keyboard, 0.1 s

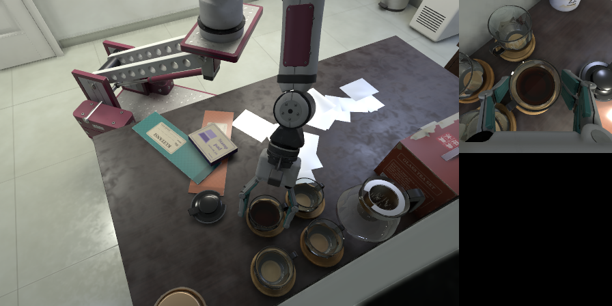R 81 570 222, -19 81 -55, -94 1 33, 90. Camera 608, 0 82 57, 100 0 0

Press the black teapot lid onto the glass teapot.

> d1 r13 w5
